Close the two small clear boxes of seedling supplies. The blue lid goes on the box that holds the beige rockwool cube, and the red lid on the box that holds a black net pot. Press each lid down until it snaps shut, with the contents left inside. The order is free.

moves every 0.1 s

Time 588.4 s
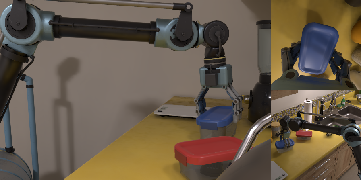C510 R566562465510599498580491441096

R503503502499500505500
R502503502500500505500
R502503501501500505500
R502502501502500504500
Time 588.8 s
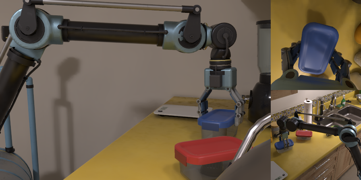C510 R567563465503600498581497441096

R502502500502500503500
R501501501501500502500
hold
R499499501
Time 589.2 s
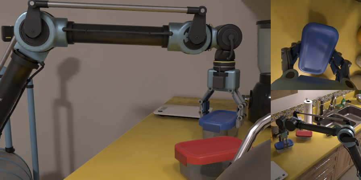C510 R568564465500600500581500441096

hold
hold
R499502501
R499505501
R500505501
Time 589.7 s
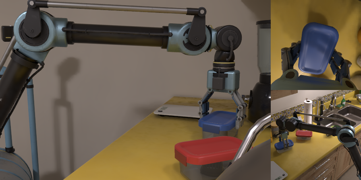C510 R568565465500600500581500441096

R500506501
R500507501
R500508501
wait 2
R500504501
R500499501
R500496501
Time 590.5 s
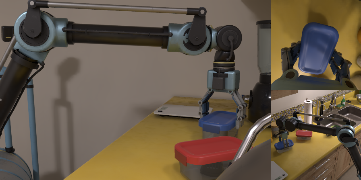C510 R568565465500600500581500441096

R500493501
R500494501
hold
R499498501
hold
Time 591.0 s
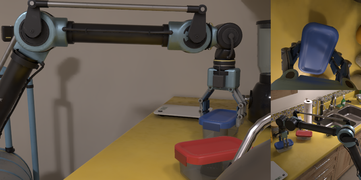C510 R568563465500600500581500441096

hold
hold
R500501501
R500504501
R500504501
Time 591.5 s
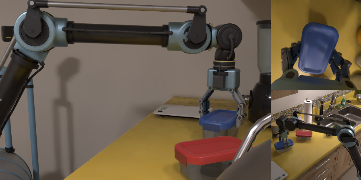C510 R568564465500600500581500441096

R499502501
hold
hold
R500500501
hold
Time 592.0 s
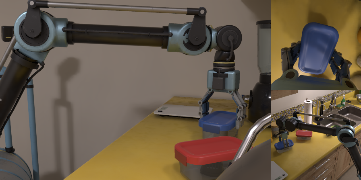C510 R568565465500600500581500441096

R500500501500500500524
hold
hold
hold
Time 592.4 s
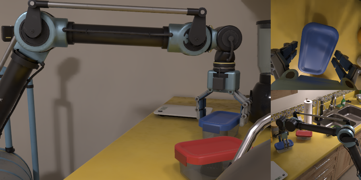C510 R568565465499600500581500441120

R499497501
R499489501
R499479501
R494470501
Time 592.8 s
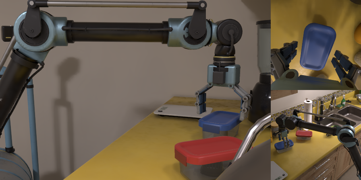C510 R568559465499600500581500441120

R486465501
R471471501
R459481501
R456489501
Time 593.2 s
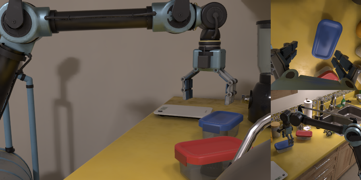C510 R554548465500600500581500441120

R461494501
R471497501
R480497501
R490498501
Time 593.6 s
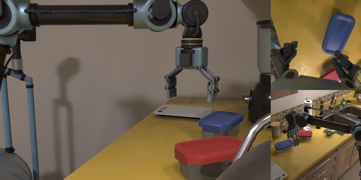C510 R543547465500600500581500441120

hold
hold
hold
hold
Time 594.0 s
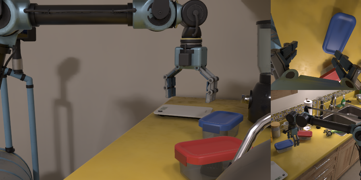C510 R543547465500600500581500441120

hold
hold
hold
hold
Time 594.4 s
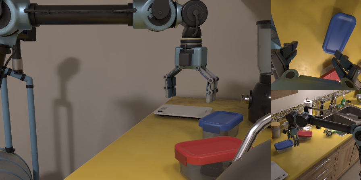C510 R543547465500600500581500441120

done
